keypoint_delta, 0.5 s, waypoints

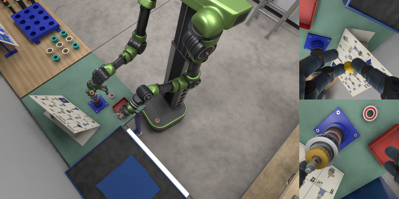R -327 1205 571, -1 100 0, 98 1 18, 106, tips 0 -64 145, 12 59 147, -12 59 147. L -155 1126 389, -57 82 -2, -33 -26 -91, 12, tips 0 12 146, 12 -24 147, -12 -11 147. Base. Camera 2257, 2 92 40, 100 -3 0

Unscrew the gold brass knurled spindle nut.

R540500512508501502494499499t500508501i500500500m500501499 L501500499504503512496497489t500492497i500499500m500512496 B500500500
